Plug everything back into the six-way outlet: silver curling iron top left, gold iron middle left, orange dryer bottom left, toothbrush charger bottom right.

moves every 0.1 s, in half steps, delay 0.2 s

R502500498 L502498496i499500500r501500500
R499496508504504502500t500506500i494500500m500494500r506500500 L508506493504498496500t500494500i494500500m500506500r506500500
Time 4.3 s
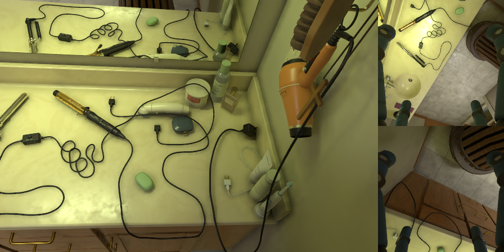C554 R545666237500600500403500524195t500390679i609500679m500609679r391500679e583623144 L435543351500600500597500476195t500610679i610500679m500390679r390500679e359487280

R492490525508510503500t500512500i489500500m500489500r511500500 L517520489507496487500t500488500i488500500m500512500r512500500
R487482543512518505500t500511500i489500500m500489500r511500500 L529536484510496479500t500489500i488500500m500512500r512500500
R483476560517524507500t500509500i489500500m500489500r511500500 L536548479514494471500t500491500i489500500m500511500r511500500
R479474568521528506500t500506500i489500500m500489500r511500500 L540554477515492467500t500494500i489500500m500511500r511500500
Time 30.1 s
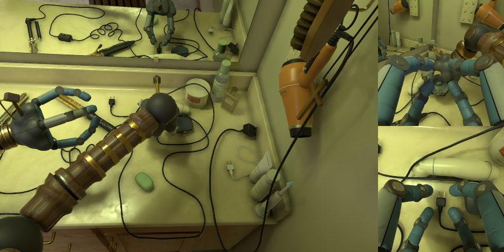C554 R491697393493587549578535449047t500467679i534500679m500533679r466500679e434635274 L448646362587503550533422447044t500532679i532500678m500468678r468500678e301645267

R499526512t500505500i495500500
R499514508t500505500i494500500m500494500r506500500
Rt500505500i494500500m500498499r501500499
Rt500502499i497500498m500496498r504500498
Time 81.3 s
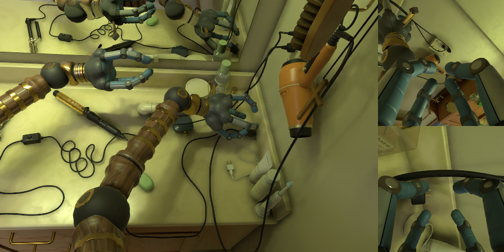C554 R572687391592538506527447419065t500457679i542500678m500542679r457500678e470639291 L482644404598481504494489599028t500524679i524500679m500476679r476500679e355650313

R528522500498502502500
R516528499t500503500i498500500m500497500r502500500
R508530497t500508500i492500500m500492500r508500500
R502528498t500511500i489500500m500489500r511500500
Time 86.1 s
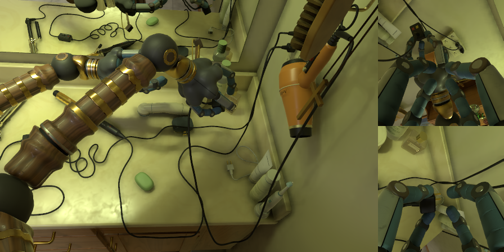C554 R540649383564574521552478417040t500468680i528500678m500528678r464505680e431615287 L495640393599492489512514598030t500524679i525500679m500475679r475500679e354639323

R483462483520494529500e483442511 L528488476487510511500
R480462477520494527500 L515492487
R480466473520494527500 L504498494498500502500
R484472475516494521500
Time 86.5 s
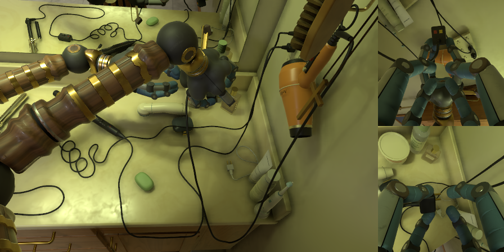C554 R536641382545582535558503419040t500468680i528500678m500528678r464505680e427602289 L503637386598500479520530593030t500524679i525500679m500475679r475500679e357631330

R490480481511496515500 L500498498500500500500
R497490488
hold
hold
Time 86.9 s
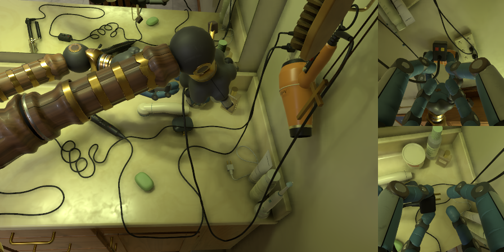C554 R532635378531583547560522423040t500468680i528500678m500528678r464505680e424594289 L503637385598500479520531593030t500524679i525500679m500475679r475500679e357631330

L502498496
hold
hold
hold
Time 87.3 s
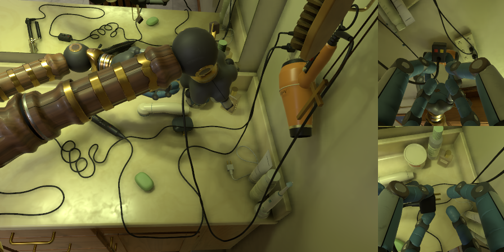C554 R532635378530583547559523423040t500468680i528500678m500528678r464505680e424594289 L504637385598500479520531593030t500524679i525500679m500475679r475500679e357631330

L500498496
hold
L502498496
hold
hold
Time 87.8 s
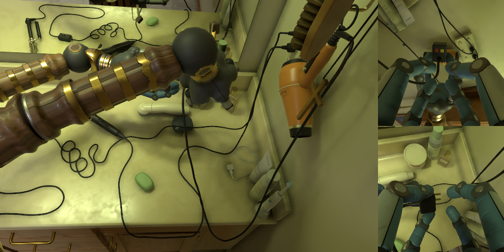C554 R532635378530583547559523423040t500468680i528500678m500528678r464505680e424594289 L504637385598500479520531593030t500524679i525500679m500475679r475500679e357631330

R500498496502500502500 L505502490502496500500t500501500i501500500m500499500r499500500
L511506483506490498500
R502498496500500500500 L515506481506488498500t500501500
L517504483504488500500
R502498498 L519502488
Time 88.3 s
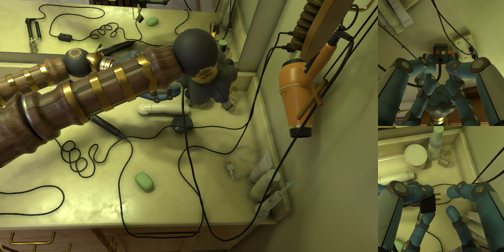C554 R531635378529583548559524423040t500468680i528500678m500528678r464505680e423594289 L505638383599500483516529594031t500525679i526500679m500475679r474500679e356633329

L523500492502498500500
L526500494
L524498494
L521498492
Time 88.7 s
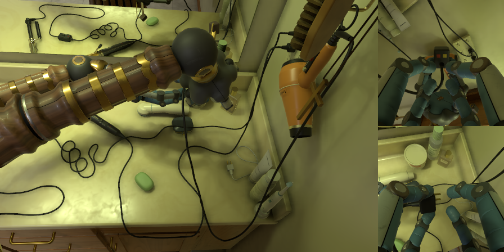C554 R531635378530583548559523423040t500468680i528500678m500528678r464505680e423594289 L510639382599500487512527596032t500526679i526500679m500474679r474500679e356635327

L520498494t500497500i497500500m500503500r503500500
L520498494t500496499i495500498m500505498r505500498
L518498495t500490495i485500493m500515493r514500493
L516498495t500496500i496500500m500504500r504500500
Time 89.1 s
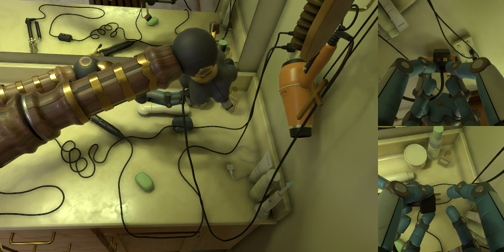C554 R531635378530583548559523423040t500468680i528500678m500528678r464505680e423594289 L514639381599500487512527596029t500524679i525500679m500475679r475500679e359635328

L514498497t500498501i499500502m500501502
L512498497t500500503i502500504m500498504r498500504
L512498495t500497501i498500501m500502501r502500501
Lt500493496i489500494m500511494r511500494
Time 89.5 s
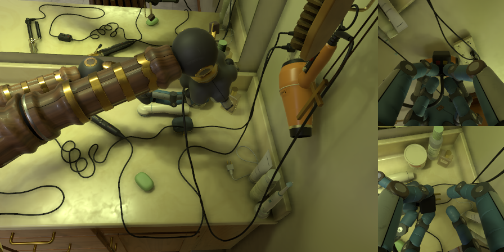C554 R531635378530583548559523423040t500468680i528500678m500528678r464505680e423594289 L517639381599500487512527595018t500519678i519500678m500481678r481500678e362634329

Lt500483490i475500485m500524485r524500485
Lt500484491i477500486m500523486r523500486
Lt500481488i473500481m500527481r527500481
Li473500480m500528480r528500480
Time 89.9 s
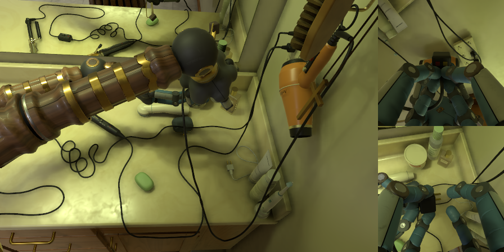C554 R531635378530583548559523423040t500468680i528500678m500528678r465505680e423594289 L518639381599500487512527596004t500512676i511500675m500489675r488500675e363634329

Lt500481487i472500480
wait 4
Rt500502499r503497499 L502498498
Rt500501500r501500500
Rt500499500i501500500m500501500r499500500
Rt500498500i502500500m500502500r498500500
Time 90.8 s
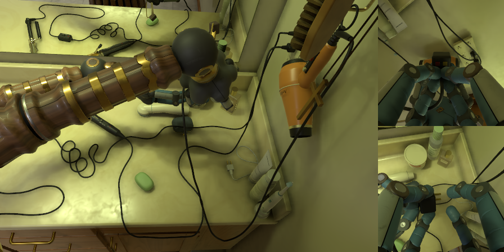C554 R531635378530583548559523423040t500468680i528500678m500528678r464506680e423594289 L518639381599500487512527596003t500512676i511500675m500489675r488500675e363634329

Rt500497500i503500500m500503500r498499500
Rt500497500i504500500m500504500r497499500
Rt500492500i509500501m500510501r494497499
Rt500488499i514500501m500515501r490496499
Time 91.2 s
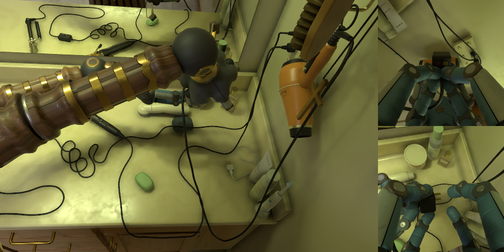C554 R531635378530583548559523423044t500466680i530500678m500530678r462506681e423594289 L518639381599500488512527596003t500512676i511500675m500489675r488500675e363634329

Rt500491499r493496499
Rr496497499
Ri504500500r500498499
hold
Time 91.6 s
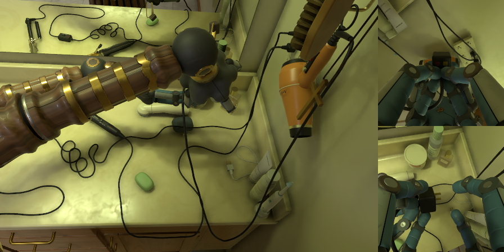C554 R531635378530583547559523423069t500455679i543500679m500543679r454502680e423594289 L518639381599500488512527596003t500512676i511500675m500489675r488500675e363634329

Rm500501500
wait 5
R497488490
R490468479
R483448465498500500500 L502496496504500500500
R480434455496500502500 L504496494512498499500
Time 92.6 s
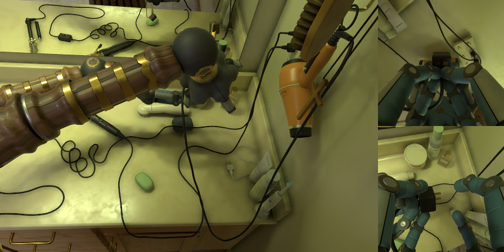C554 R531634377530583547559523423071t500455679i546500679m500546679r454500679e423594289 L518639381599500488512527596003t500512676i511500675m500489675r488500675e363634329

R488434445486500503500e490446505 L508496493522498496500
R499440434474498504500 L510496495530498496500
R508446427466498507500t500506500i495500500m500494500r506500500 L512498495534498497500
R512450425462498507500t500512500i489500500m500488500r511500500 L512498495536498497500
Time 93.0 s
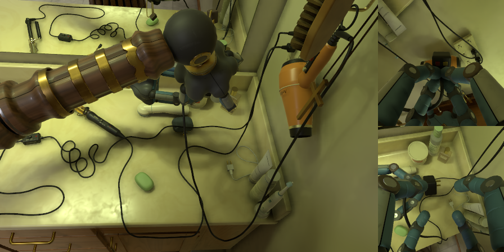C554 R527621368529585544559520422071t500455679i546500679m500546679r454500679e419586287 L519638380599500488512518598003t500512676i511500675m500489675r488500675e364635328

R512450427462498507500t500512500i488500500m500488500r512500500 L511496493536496495500
R510450429463496509500t500504498i495500498m500494498r505500498e532444530 L511494493536496495500
R509456435467496509500t500512495i483500493m500483493r517500493 L511496491536498495500
R508466449474498506500t500501500i499500500m500499500r501500500 L511496491536498497500
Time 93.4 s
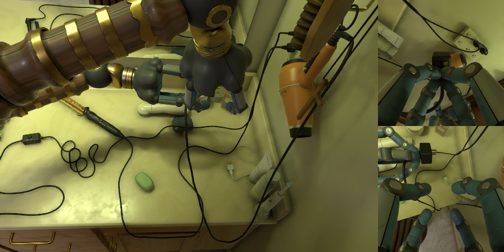C554 R529611352524594522561503420052t500465679i537500679m500537679r463500679e422574292 L521638380600500490510491599003t500512676i511500675m500489675r488500675e365638327

R505480467482500503500t500509497i488500496m500487495r512500496 L511498493536498497500
R503490486t500514494i481500491m500480490r520500491 L510494495536498497500
Rt500499501i501500501m500501501r499500501 L510496493536498497500
R502500496t500491504i510500505m500512505r489500505 L511494493536496497500
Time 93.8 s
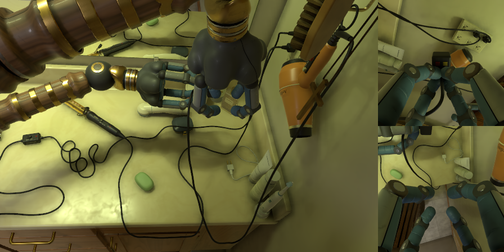C554 R530603341520598504562491422038t500471677i529500676m500528676r471500676e426567295 L523638379600500492508464593003t500512676i511500675m500489675r488500675e368640325

Rm500517508 L511496493536496497500
L511496493536498497500
L511496491536498497500
L511496493536498497500
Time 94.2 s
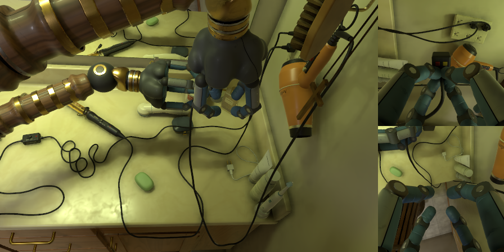C554 R530603341520598503562490422041t500469678i530500677m500530677r470500678e427567296 L525637379600500494505440580003t500512676i511500675m500489675r488500675e369642323

L511496493536498497500
L511496493536498497500
L511496493536498497500
L511496493536496499500
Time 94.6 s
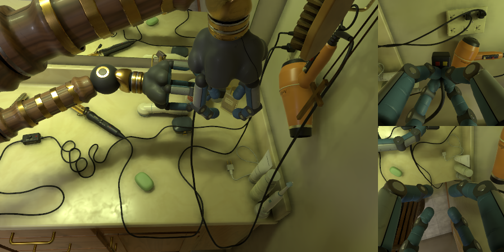C554 R530603341520598503562490422045t500467679i532500678m500532678r467500678e427567296 L528637378600500495503420560003t500512676i511500675m500489675r488500675e372644322

L511494493536496499500
L510494493536498499500
L510496493536498499500
L511498493536498499500
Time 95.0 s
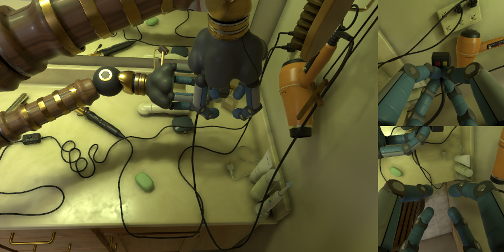C554 R530603341520598503562490422046t500467679i532500678m500532678r467500678e427567296 L530636377600500497501407536003t500512676i511500675m500489675r488500675e374646320

L511496493536498499500
L511496493536498499500
L511496493536496499500
L511496493536496499500
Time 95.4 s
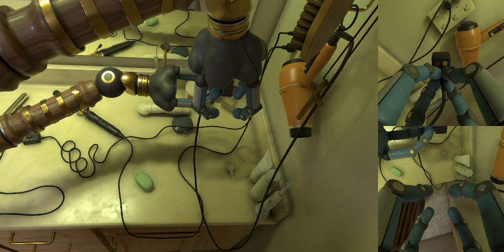C554 R530603341520598503562490422046t500467679i532500678m500532678r467500678e427567296 L532636376600500499501400510003t500512676i511500675m500489675r488500675e376647319

L511494493536498499500
L511494493536498499500
L511496493536498499500
L511496493536498501500
